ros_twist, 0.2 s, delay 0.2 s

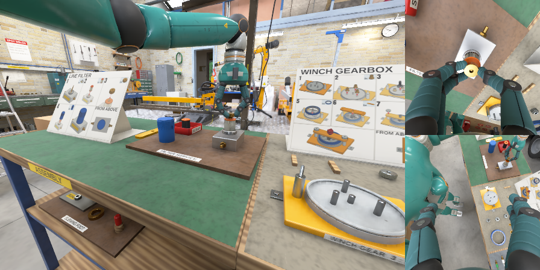R 367 -109 466, -10 62 -78, 99 17 1, 126, tips 0 -75 146, 12 74 147, -12 74 147. L 593 366 122, 0 0 -100, 70 -72 0, 16, tips 0 17 145, 12 -17 146, -12 -15 146. Base. Head 46 17. Camera 172 67 205, 66 69 -30, 72 -70 0

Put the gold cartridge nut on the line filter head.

right_twist: {linear: {x: 0.000, y: 0.000, z: 0.000}, angular: {x: 0.00, y: 0.00, z: 0.00}}
right_gripper: {position: 0.126}
right_thumb: {thumb_x: 0.000, thumb_y: 0.000, thumb_z: 0.000}
right_index: {index_x: 0.000, index_y: 0.000, index_z: 0.000}
right_middle: {middle_x: 0.000, middle_y: 0.000, middle_z: 0.000}
left_twist: {linear: {x: -0.003, y: 0.005, z: 0.000}, angular: {x: 0.01, y: -0.03, z: -2.23}}
left_gripper: {position: 0.001}
left_thumb: {thumb_x: 0.000, thumb_y: 0.000, thumb_z: 0.000}
left_index: {index_x: 0.000, index_y: 0.000, index_z: 0.000}
left_middle: {middle_x: 0.000, middle_y: 0.000, middle_z: 0.000}
cmd_vel: {linear: {x: 0.000, y: 0.000}, angular: {z: 0.00}}
head: {pan: 0.00, tilt: 0.00}
